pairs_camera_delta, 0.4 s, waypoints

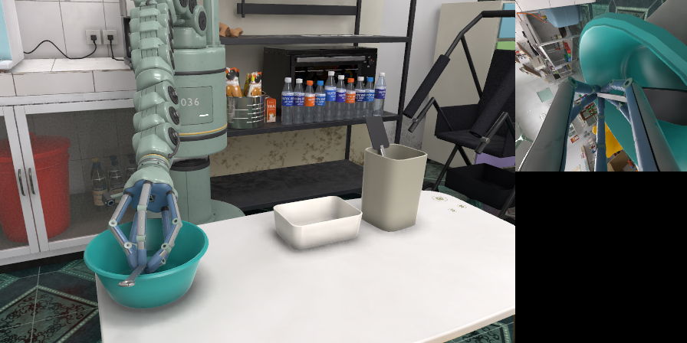R -183 149 682, 9 73 -68, 93 19 32, 10, tips 0 -11 191, 9 -3 191, 7 9 191, -7 9 192, -13 -4 190. Camera 972, 1 -94 -33

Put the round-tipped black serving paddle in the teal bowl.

position x=+0 y=+0 z=+0 grip=+1 thumb thumb_x=+0 thumb_y=-1 thumb_z=+0 index index_x=+1 index_y=+0 index_z=+0 middle middle_x=+0 middle_y=+1 middle_z=+0 ring ring_x=+0 ring_y=+1 ring_z=+0 little little_x=-1 little_y=+0 little_z=+0
